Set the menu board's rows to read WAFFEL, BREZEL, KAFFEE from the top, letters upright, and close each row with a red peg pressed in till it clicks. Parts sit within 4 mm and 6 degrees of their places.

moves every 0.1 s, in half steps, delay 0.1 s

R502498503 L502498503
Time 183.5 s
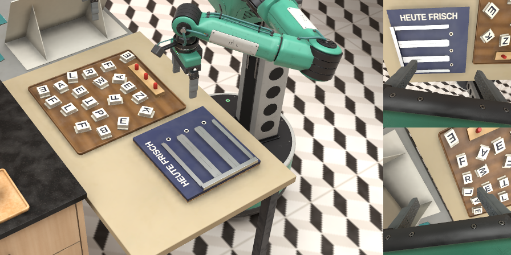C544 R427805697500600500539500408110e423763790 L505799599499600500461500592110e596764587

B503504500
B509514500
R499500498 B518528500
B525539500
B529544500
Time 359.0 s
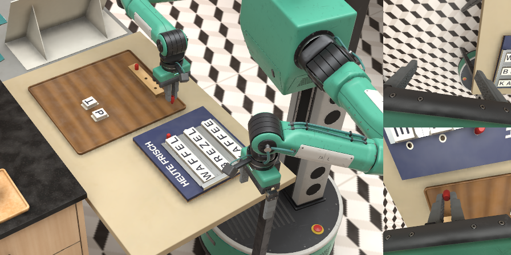C544 R499840623500600500418500443013e460797704 L548798493500600500460500592110e637769500

R540524430
R525536458
R511526484
hold
hold
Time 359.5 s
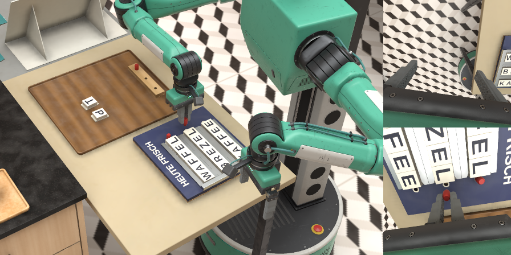C544 R506846609500600499417500444013e463800691 L548798493500600500460500592110e637769500

R502498502
hold
R505506497
R507512493
R507512493
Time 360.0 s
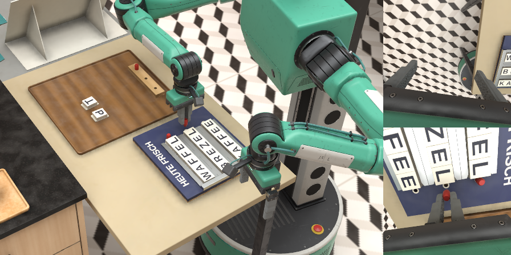C544 R507847608500600499418500443013e463801690 L548798493500600500460500592110e637769500

R505508497
R502510500
R502512502
hold
hold
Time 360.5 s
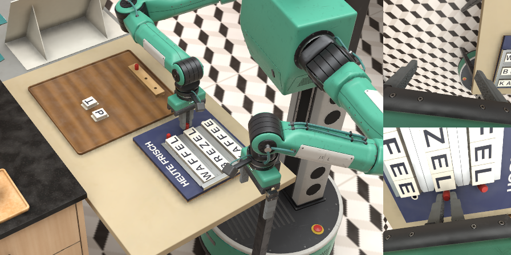C544 R508850607500600499418500443013e464802689 L548798493500600500460500592110e637769500

R502502502500498500500
hold
hold
R502506502
R502510502
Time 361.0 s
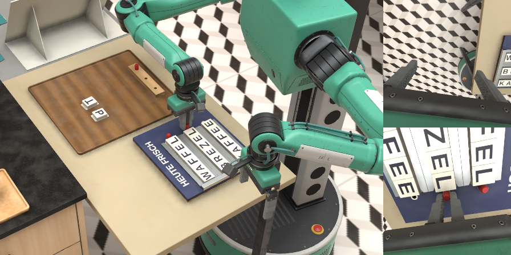C544 R508850607500600499418499443013e464802689 L548798493500600500460500592110e637769500

R502514502
R502516502
R502520502
R502520502
hold
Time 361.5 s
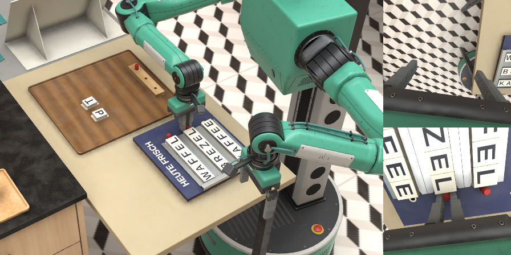C544 R508852607500600499418499443013e464803690 L548798493500600500460500592110e637769500

hold
R502508502
R502504502
R502502502
hold
hold
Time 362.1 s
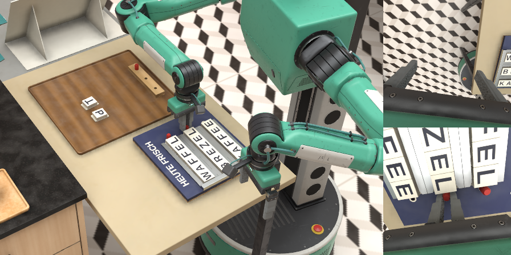C544 R508852607500600499418500443013e464803689 L548799493500600500460500592110e637769500

hold
R502498502
hold
hold
hold
R502498502500500500514
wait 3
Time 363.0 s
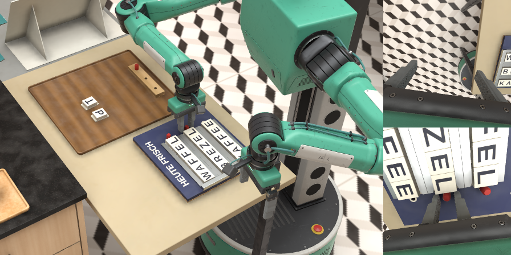C544 R508852607500600499418500443027e464803689 L548798493500600500460500592110e637769500

hold
R500490502
R500478502
R502472502
R502472502
R502480502
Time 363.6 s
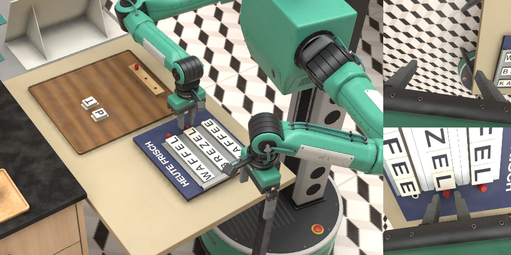C544 R508847607500600499418500443027e463801689 L548798493500600500460500592110e637769500

hold
hold
hold
R500494502
R499488506
R493488517
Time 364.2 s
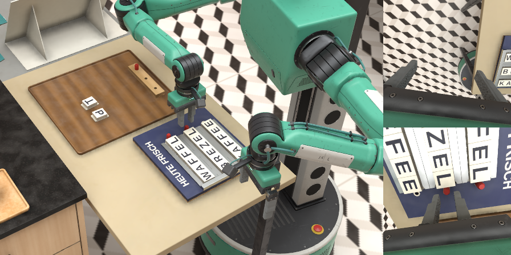C544 R507845607500600499418500443027e463800689 L548799493500600500460500592110e637769500

R484492536
R464494567
R448496593
R439498607
R441500608
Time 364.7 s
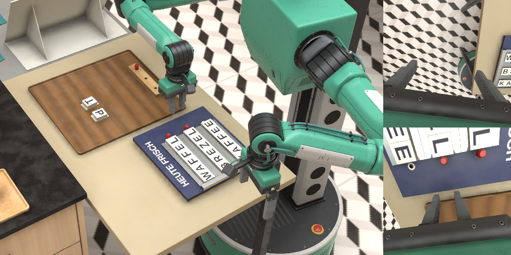C544 R497844625500600499418499443027e460798711 L548798493500600500460500592110e637769500

R441500608
R442498606
R442498606
R441498608
R441500608
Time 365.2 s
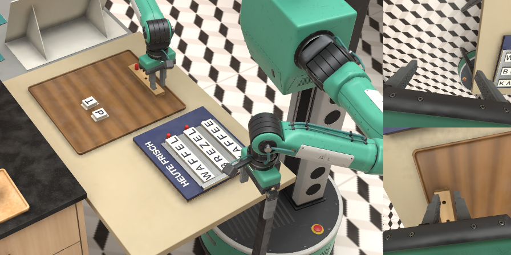C544 R481844653500600499418499443027e466795746 L548798493500600500460500592110e638769500

R439500607
R440500605
R445500600
R458502578
R474506548
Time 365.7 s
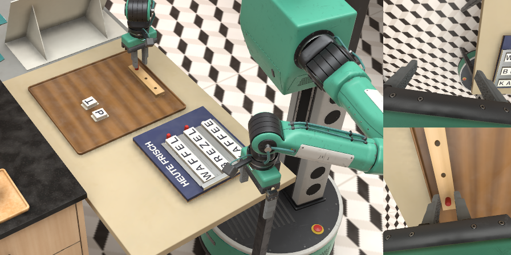C544 R466844679500600499418500443027e480791772 L548798493500600500460500592110e637769500

R488504522
hold
hold
hold
hold
hold
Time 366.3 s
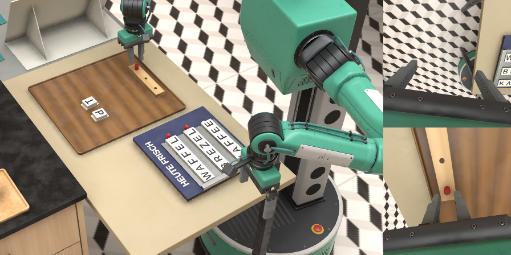C544 R465845682500600499418500443027e482790774 L548798493500600500460500592110e637769500

R499510504
R499520506
R499530506e502504502
R500532502e500502502
R502520500e498504498
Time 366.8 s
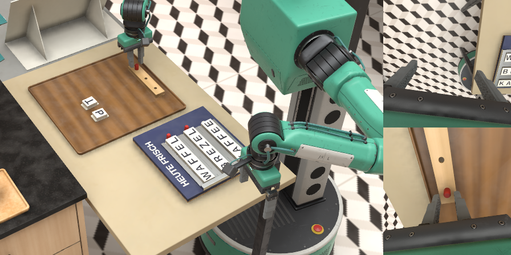C544 R464851683500600499418500443027e483791774 L548798493500600500460500592110e637769500

hold
hold
R502498502498500500473
hold
hold
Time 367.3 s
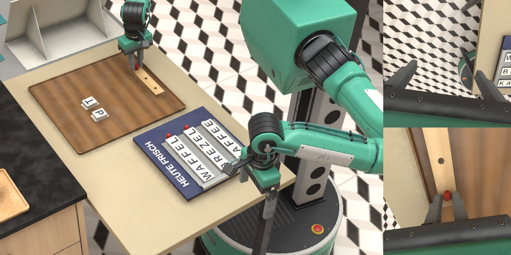C544 R465852683500600499418499443013e483792775 L548798493500600500460500592110e637769500

hold
hold
hold
R500472502
R502450500502502500500
R512452488
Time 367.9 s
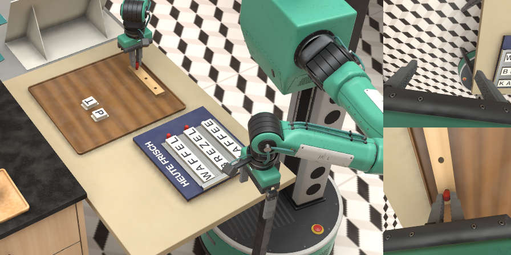C544 R464847683500600499418499443013e483790775 L548798493500600500460500592110e637769500

R527472472500500500500
R547484447
R568492424
R580496412
R582498410e445514395
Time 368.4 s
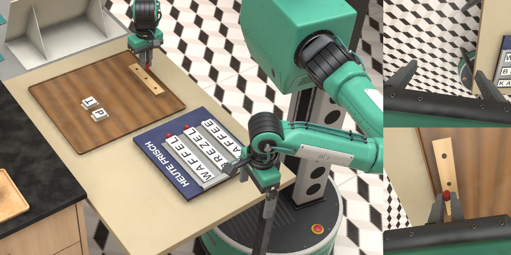C544 R478843667500600499418499443013e473793760 L548798493500600500460500592110e637769500

R582500412
R579498414
R579498414
R579498414
R580500412
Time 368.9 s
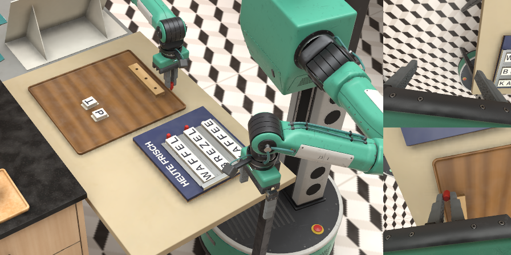C544 R499843643500600499418500443013e462797728 L548799493500600500460500592110e637769500

R580500412
R579502414
R577504418
R557514439
R535520463
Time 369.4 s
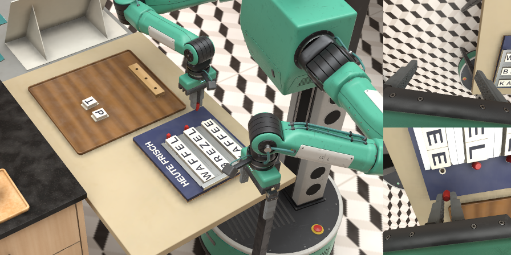C544 R518844621500600500418500443013e462802694 L548799493500600500460500592110e637769500

R517516485
hold
hold
hold
R505504497
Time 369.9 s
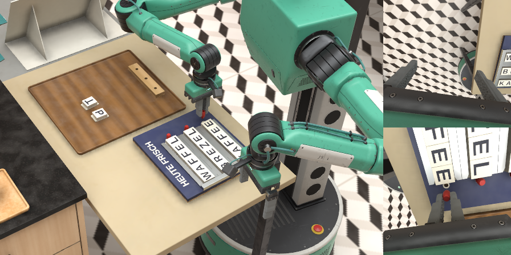C544 R521846618500600499418500443013e463803692 L548798493500600500460500592110e637769500

R508510491
R507512493
R504510499
R502510500
R500512502
